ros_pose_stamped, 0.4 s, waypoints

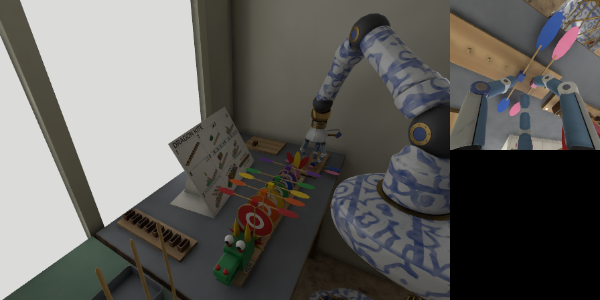R 373 -358 53, 0 6 -100, 2 100 6, 34, tips 0 -25 147, 21 12 147, -21 12 146. Base. Camera 186 618 592, 50 -73 -46, -84 -55 -4
pose: {position: {x: 0.3729, y: -0.3583, z: 0.0532}, orientation: {x: 0.010, y: 0.999, z: 0.030, w: 0.001}}
gripper: {position: 0.0337}
thumb: {thumb_x: 0.0000, thumb_y: -0.0250, thumb_z: 0.1469}
index: {index_x: 0.0215, index_y: 0.0124, index_z: 0.1468}
middle: {middle_x: -0.0214, middle_y: 0.0122, middle_z: 0.1465}
base: {forward: 0.0000, left: 0.0000, turn_left: 0.000}

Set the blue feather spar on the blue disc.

pose: {position: {x: 0.3716, y: -0.3581, z: 0.0317}, orientation: {x: 0.010, y: 0.999, z: 0.034, w: -0.002}}
gripper: {position: 0.0335}
thumb: {thumb_x: 0.0000, thumb_y: -0.0244, thumb_z: 0.1467}
index: {index_x: 0.0214, index_y: 0.0119, index_z: 0.1469}
middle: {middle_x: -0.0211, middle_y: 0.0125, middle_z: 0.1470}
